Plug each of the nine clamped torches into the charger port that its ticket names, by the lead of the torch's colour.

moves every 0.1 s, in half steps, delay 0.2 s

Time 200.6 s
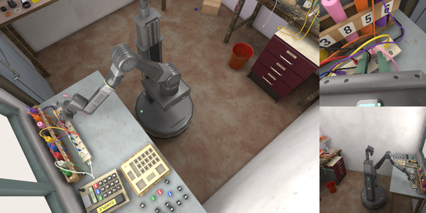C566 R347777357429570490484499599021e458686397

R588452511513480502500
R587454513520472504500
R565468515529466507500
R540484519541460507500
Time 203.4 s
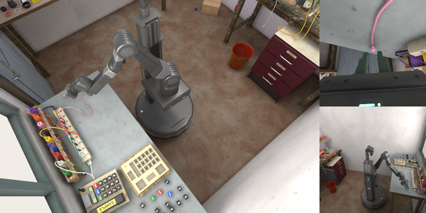C566 R344782398429571507491500400021e453684411

R490518501
R498508501
R500504500
hold
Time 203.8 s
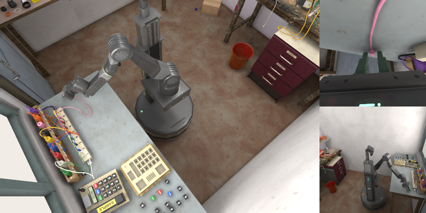C566 R339787398430571507491500400021e448688411

hold
R503498500500500500479
hold
hold
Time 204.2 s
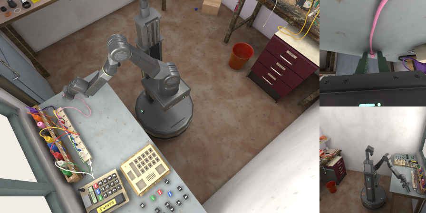C566 R339787398429571507491500400021e448688411

hold
hold
hold
R504484499497500503500
R506466498494506505500
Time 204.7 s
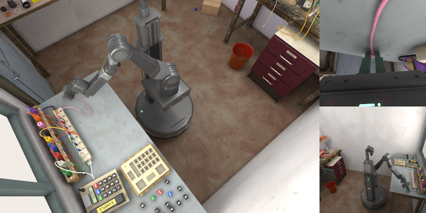C566 R339787398430571507491500400010e448688411

R513442491480520507500
R520424480461534507500
R524420466446548504500
R525428455432558500500
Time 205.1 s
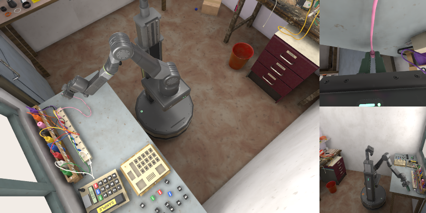C566 R340781397428569506484492402010e452685411

R523440444425562496500
R519446439424562491500
R517452433423558487500
R515456432422556483500
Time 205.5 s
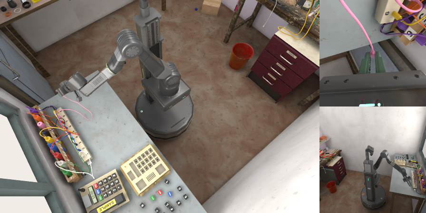C566 R345764387430571501444445438010e464679408

R513460429420554477500
R510462426421552473500
R505464422423548468500
R494466419423544466500
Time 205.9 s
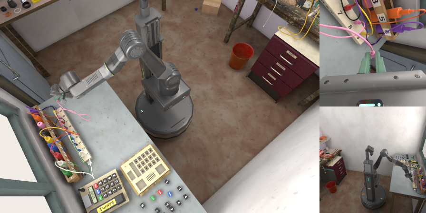C566 R347754371438577485422438506010e466678407

R474474417428538465500
R457484416436532468500
R441498422452522478500
R437508433467512486500
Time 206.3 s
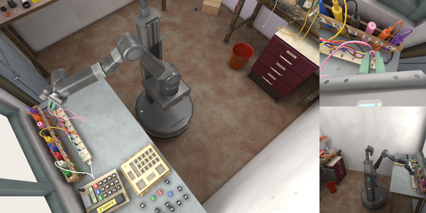C566 R343748353450576460421478557010e458684403

R450514453482506494500
R471514475492502499500
R488506489
hold
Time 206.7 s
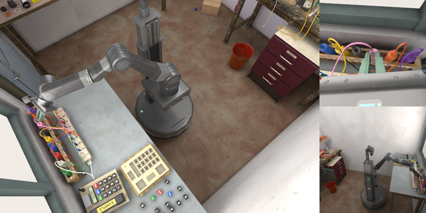C566 R332750340453571448425499566010e447693398

hold
hold
hold
R501502502497500500500
R501504502497502500500
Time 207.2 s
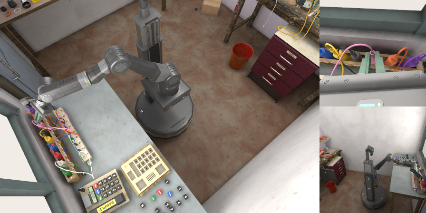C566 R330751339453571447425499566010e447693398

R501508502
R502510499
R502516499
R503522500
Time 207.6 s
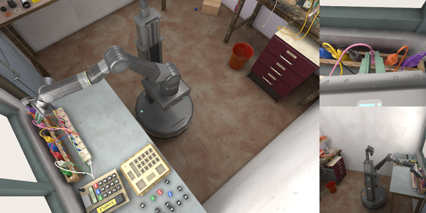C566 R330753339452570447426500567010e446694398

R503528500
R503534500
R503538500
R502540499
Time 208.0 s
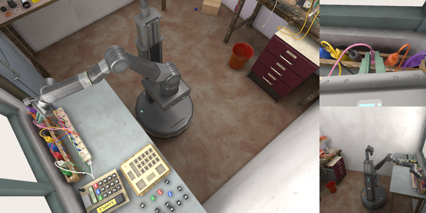C566 R330754339451568446426500567010e446693398

R502524499
R503514500
R503504500
R503496500
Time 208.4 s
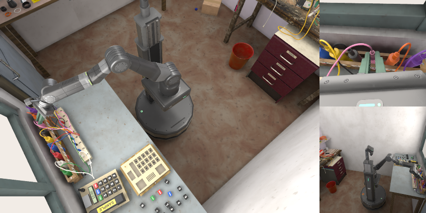C566 R330755339451568446426500567010e446694398

R503494500
hold
hold
R503494500498500501512
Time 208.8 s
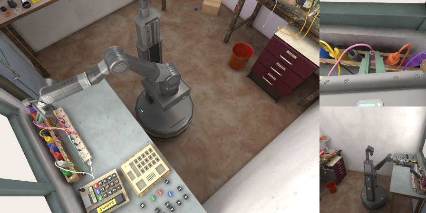C566 R330755339453570447426500567010e446694398

hold
hold
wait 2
R503500500
R508496506
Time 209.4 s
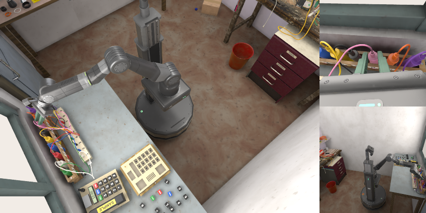C566 R330754339452570447426500567022e446694398

R516492515502502499500
R534484534502502496500
R555474553503504495500
R577466568503504495500
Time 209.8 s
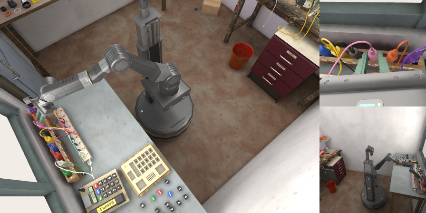C566 R334753343453571448426501567022e449690400

R593464575503504495500
R600466580503506495500
R604468579503506495500
R602472570503504495500
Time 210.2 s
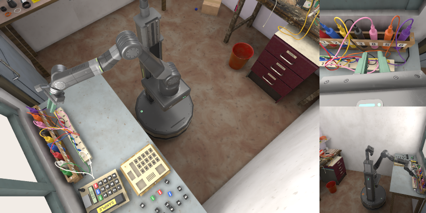C566 R352745359453574451429502570022e467677411

R596476560502502496500
R577482547
R553488531502502499500
R529494515
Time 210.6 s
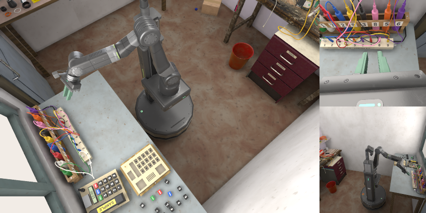C566 R372740373454575452431503572022e486669421

hold
R503498500
hold
R503498500
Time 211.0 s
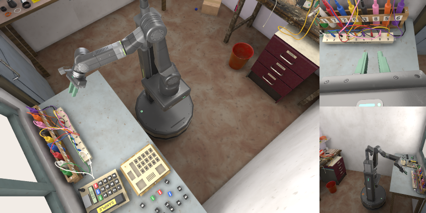C566 R375739375454575453431503572022e490668422

hold
hold
hold
hold
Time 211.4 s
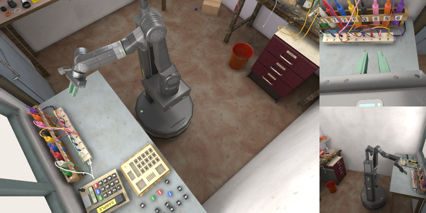C566 R375739375454576453431503572022e490668422

hold
hold
hold
hold
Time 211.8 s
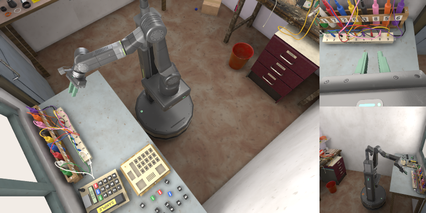C566 R375739375454576453431503572022e490668422

done
